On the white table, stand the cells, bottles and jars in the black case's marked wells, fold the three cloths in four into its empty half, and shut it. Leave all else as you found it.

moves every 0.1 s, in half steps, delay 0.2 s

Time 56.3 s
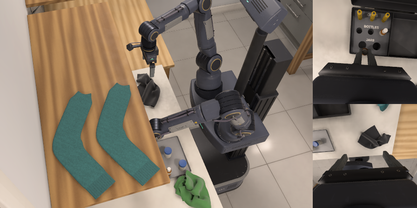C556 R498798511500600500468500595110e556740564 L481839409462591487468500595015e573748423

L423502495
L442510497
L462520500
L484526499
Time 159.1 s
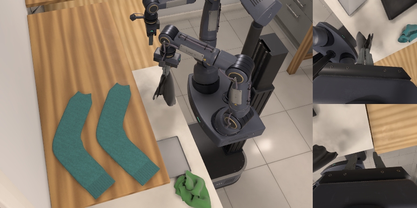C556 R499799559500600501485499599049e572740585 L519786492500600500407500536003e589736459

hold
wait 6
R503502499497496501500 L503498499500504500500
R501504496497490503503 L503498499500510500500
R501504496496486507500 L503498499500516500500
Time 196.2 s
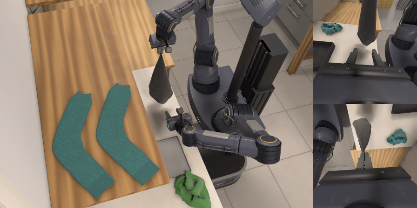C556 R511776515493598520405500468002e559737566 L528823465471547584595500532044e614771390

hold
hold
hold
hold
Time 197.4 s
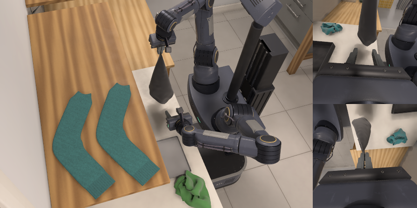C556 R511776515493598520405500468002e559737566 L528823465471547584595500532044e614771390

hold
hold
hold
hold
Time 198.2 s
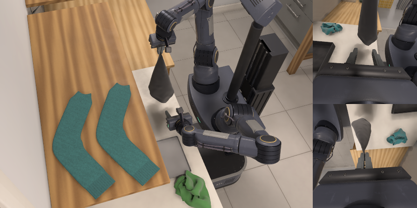C556 R511776515493598520405500468002e559737566 L528823465471547584595500532044e614771390

hold
hold
hold
hold
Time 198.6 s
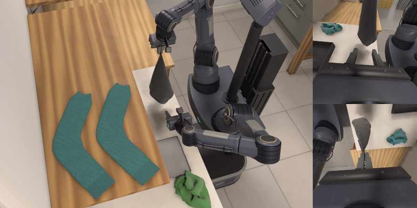C556 R511776515493598520405500468002e559737566 L528823465471547584595500532044e614771390

hold
hold
hold
hold
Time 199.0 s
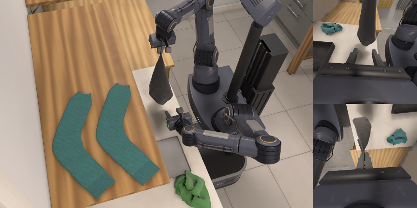C556 R511776515493598520405500468002e559737566 L528823465471547584595500532044e614771390

hold
R501498503500504500500
R501498503500508500500
R499498502498514499500 L499500502
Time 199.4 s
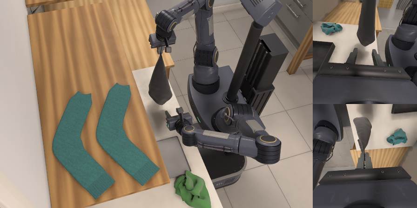C556 R511776516493598520405500469002e559737566 L528823465471547584595500532044e614771390

R499498502497518501500 L499500504500498500500
R499498504497522501500 L498498506
R499498502497526501500
R499498502497530501500 L499500504502498501500
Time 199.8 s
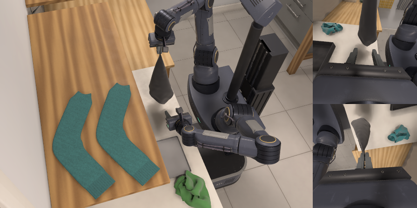C556 R510775516495598520402499481002e559737565 L527823465471547584594500533044e614771390

R497498501497532501500 L496500505
R497498501496534501500 L498500506502498501500
R497498501496534501500 L498498506
R499498502497532501500 L498498506501498503500
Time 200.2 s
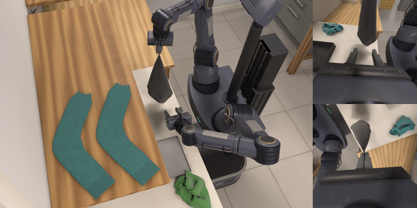C556 R509775515499598518400498505002e558737564 L526823466470545584594500534044e613772389

R497498503497534501500 L496498505501498503497e497498501
R497498503497534501500 L499500504
R497498501496532501500e504498493 L498500506502498501500
R497498501495534503500 L498500506
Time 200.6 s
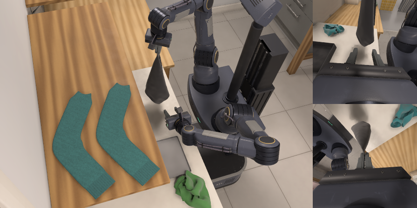C556 R508775516502599516404497529002e558737563 L526823466468544584594501535041e613772390

R498496499497534503500 L499500504
R496496501497532501500 L497500503502498501500
R496498501497532501500 L496500505
R497498501496534501500 L498500506502498501500
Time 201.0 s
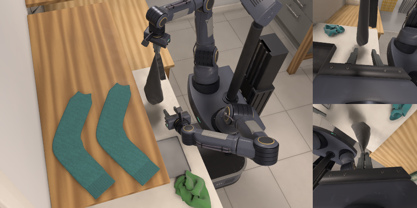C556 R507775515505599513415497552002e558736562 L525824467467543584593500536041e612773389

R497498501496534501500 L500498506
R497498501497534501500 L498498506502498501500
R497498501497532501500 L498500506
R496498501497532503500 L498500506
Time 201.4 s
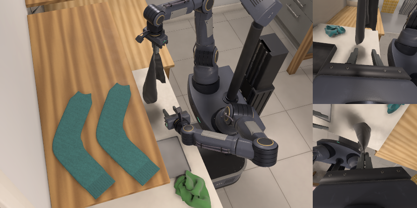C556 R506774515507599509431498572002e558736561 L524824468466542584593500538041e612774388

R495498503497534503500 L498500506502498501500
R497496501497534501500 L496500507
R498496499497534501500 L495500509502498501500
R496498501499534502500 L494500511501498503500
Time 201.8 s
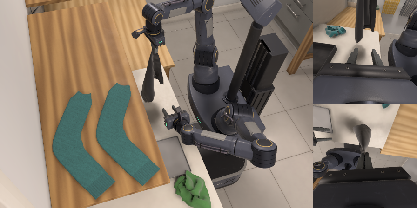C556 R505774515507600505451499587002e558736562 L523824469465541584592500539041e611775387

R496498501499532502500 L494502513501498503497
R497498501499532504500 L494502513502498501497
R497498501499534504500 L494502513502498501500
R497498501501534503500 L494502513502498501500
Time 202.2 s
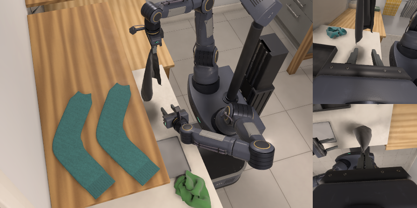C556 R504774514506600503474499597002e558736561 L521825471463539584592500540038e608776386

R496498501501534503500 L494502513502498501500
R496498501499534502500 L494502513502498501500
R496498501499532502500 L494502513501498503500
R496498501499534502500 L493502515
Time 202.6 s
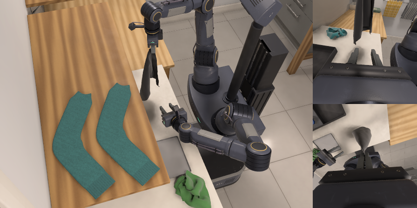C556 R503774514505600502500498600002e558736561 L520825474462538584591500541038e605778385

R496496501501534503500 L494504513502498501500
R497496501501532503500 L494502513504498501500
R497498501499532504500 L494502513
R495498503499534504500 L494502513502498501500
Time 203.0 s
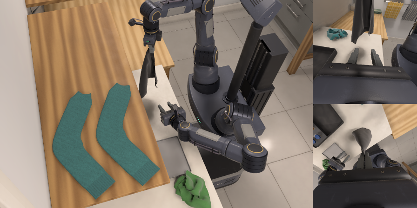C556 R502773514504600501525498597002e558736560 L518826476460536585591500542038e602780384

R495498503499534502500 L494502513502498501500
R497498501501532503500 L494502513502498501500
R497498501501532503500 L492502512501498503500
R496498501499534502500 L494502513501498503500
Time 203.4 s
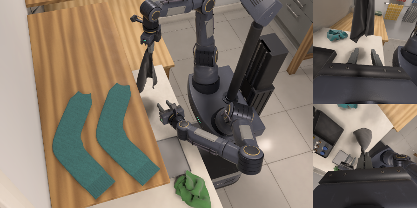C556 R500773514502600500548499588002e559736560 L516827479459534585590500543038e599782384

R496498501499534502500e504498489 L494502513502498501500
R497498501501532503500 L494502511502498501500
R497498501501528503500 L494502511
R497498501499524502500 L497502509502500501500
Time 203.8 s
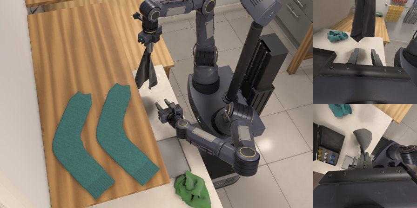C556 R499773514501600500568499573002e560736558 L514828481458532585589500545038e596785383

R497498501499520502500 L497500508
R499498502499514502500 L498500506
R501498503499510502500 L498500506502498501500
hold
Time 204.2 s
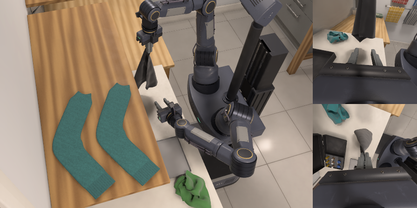C556 R498773514500600500578500562002e560736557 L513828482458532585589500545038e594786383

R502498501500502500500
hold
hold
hold
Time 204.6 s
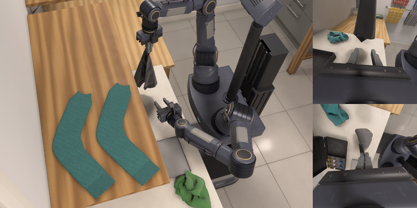C556 R498773513499600500580500560002e560736557 L513828483457531585589500545038e593787382

hold
hold
hold
hold
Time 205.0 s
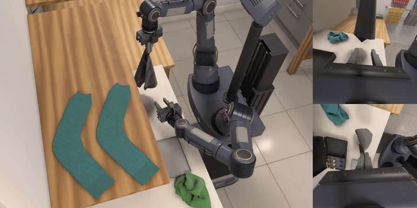C556 R498773513499600500580500560002e560736557 L513828483457531585589500545038e593787382

hold
hold
hold
hold
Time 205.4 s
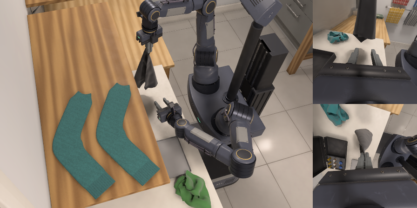C556 R498773513499600500580500560002e560736557 L513828483457531585589500545038e593787382

hold
hold
hold
hold
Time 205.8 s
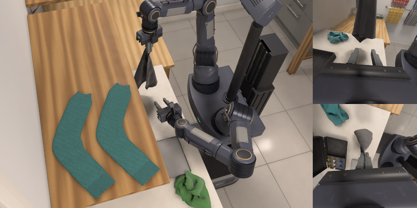C556 R498773513499600500580500560002e560736557 L513828483457531585589500545038e593787382

hold
hold
hold
hold
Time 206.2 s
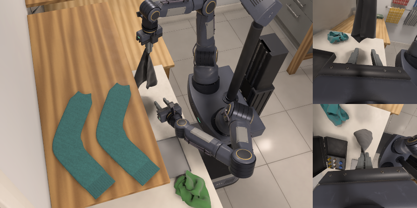C556 R498773513499600500580500560002e560736557 L513828483457531585589500545038e593787382

hold
hold
hold
hold
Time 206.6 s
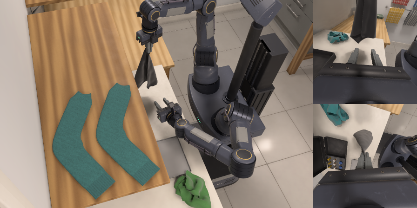C556 R498773513499600500580500560002e560736557 L513828483457531585589500545038e593787382

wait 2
R501500503500498500500
R499500502500494500500 L499498504
R499498502500490500500 L498498506499502502500
R497498501500488500500 L496498505
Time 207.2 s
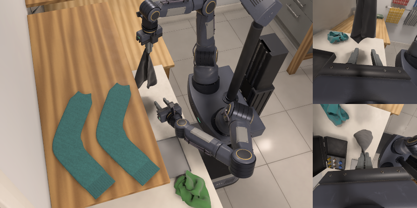C556 R498773513500600500579500562002e560736557 L513828483457531585589500545038e593787382

R497498501500484500500 L496498507502502501500
R496500501500480500500 L495500509502502501500
R496500501500476500500 L492500510502502501500
R494498498500476500500 L492498510502502501500
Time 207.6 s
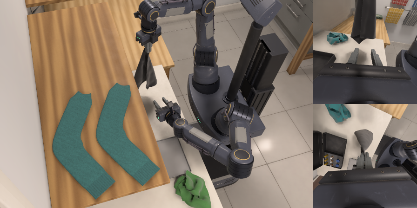C556 R497773513500600500570500571002e559736557 L512828484458530586590500544038e591788382

R494498498500474500500 L492496510504502501500
R494500500500474500500 L492498510504504501500e485526493
R494500500500474500500 L492498510e484538492
R494498500500474500500 L492498510501502503500e484546490
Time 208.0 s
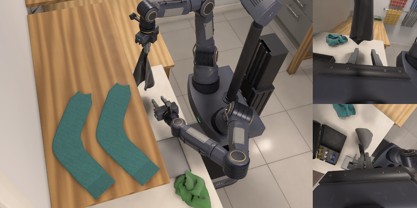C556 R495773513500600500556500583002e557736556 L510828486460527587591500542038e587792382

R496498499500472500500 L492498510501502503500e482554492
R496498501499474502500 L492498510502504501500e482560492
R494500500500474500500 L494498513504504501500e481564494
R494498500500474500500 L492498512e480570496
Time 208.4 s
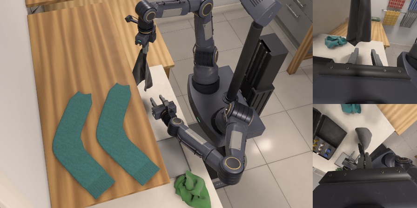C556 R494773512500600500538500592002e556737555 L508828488461526589592500540038e584803380

R494498498500474500500 L492496510502502501500e482584496
R496498501500474500500 L493498508502502501500e482592502
R496500501500472500500 L493500508503502503500e482594509
R494500498500474500500 L494500506e482588515
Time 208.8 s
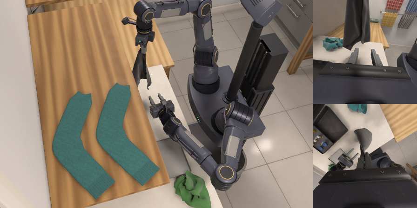C556 R492772512500600500519500598002e554737554 L506827490463524590592500538038e580820380

R494498500500478500500 L497498503e487552513
R496498501500480500500 L499498502500500500500e494516506
R499500502499486502500
hold
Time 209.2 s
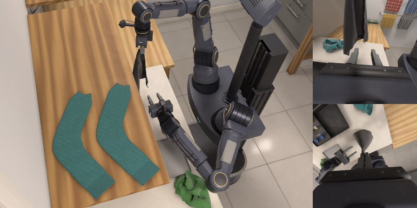C556 R490773511500600500501500600002e553737553 L505828491463522590593500538038e578832382

R504498501500500500500
hold
hold
hold
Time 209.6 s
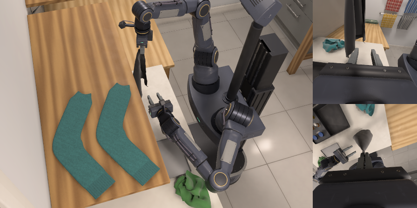C556 R491773511500600500499500600002e553737553 L505828491463522590593500538038e578832382

hold
hold
hold
hold
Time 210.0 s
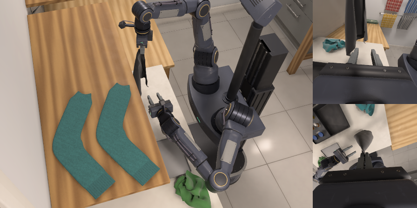C556 R491773511500600500500500600002e553737553 L505828491463522590593500538038e578832382

hold
hold
hold
hold
